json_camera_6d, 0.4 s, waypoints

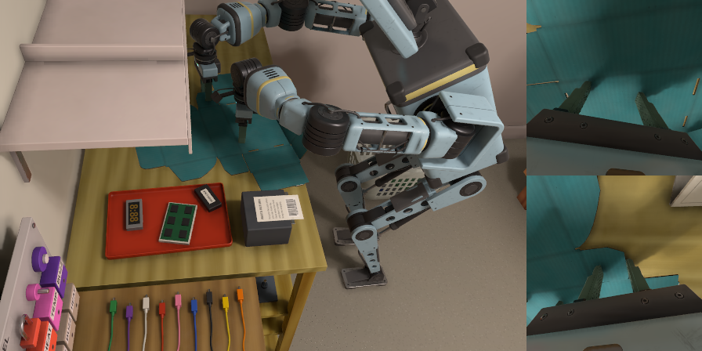R -187 -272 1453, -7 71 70, -35 -67 65, 42. L -64 -142 1357, -10 66 74, 0 -75 66, 80. Base. Camera 936, 9 -66 -74
{"right": {"position": [-0.187, -0.272, 1.453], "rotation": [-0.935, 0.197, -0.294, -0.347, -0.672, 0.654], "gripper": 0.042}, "left": {"position": [-0.064, -0.142, 1.357], "rotation": [-0.995, -0.063, -0.072, -0.001, -0.747, 0.664], "gripper": 0.080}, "base": [0.000, 0.000, 0.000]}

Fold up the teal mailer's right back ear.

{"right": {"position": [-0.182, -0.279, 1.426], "rotation": [-0.934, 0.205, -0.292, -0.353, -0.659, 0.664], "gripper": 0.040}, "left": {"position": [-0.064, -0.135, 1.367], "rotation": [-0.996, -0.053, -0.069, -0.006, -0.750, 0.661], "gripper": 0.080}, "base": [0.000, 0.000, 0.000]}
